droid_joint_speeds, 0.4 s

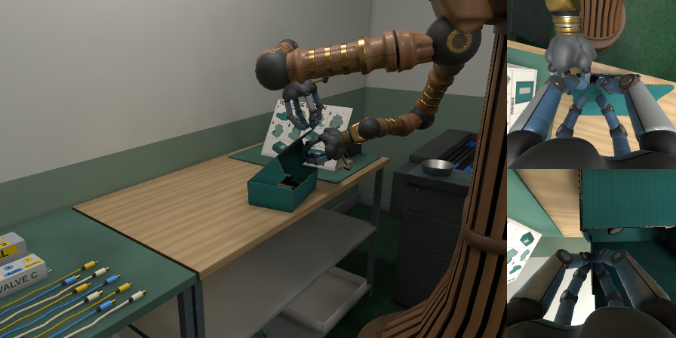R joints 73 43 -133 132 -29 -80 32, 585 -117 140, 88 0 -47, 34 69 64, 1, tips 0 -11 178, 12 0 177, 1 10 178, -10 -1 177. L joints 17 80 -86 96 99 -99 36, 554 -63 282, -32 0 -95, -68 69 23, 30, tips 0 25 179, 24 0 179, 0 -24 179, -25 0 179. Torso joints 461. Base. Camera 35 1403 642, 43 -84 -33, -89 -45 -1

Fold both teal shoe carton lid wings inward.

[0.00, 0.00, 0.00, -0.01, 0.00, 0.01, 0.01, 0.98, -0.008, -0.068, 0.050, 0.071, 0.023, 0.050, 0.041, 0.086, 0.065, -0.073, -0.012, 0.050, -0.01, -0.02, -0.02, 0.01, -0.02, 0.02, 0.02, 0.84, 0.000, 0.000, 0.000, 0.000, 0.000, 0.000, 0.000, 0.000, 0.000, 0.000, 0.000, 0.000, 0.002, 0.000, 0.000, 0.000]
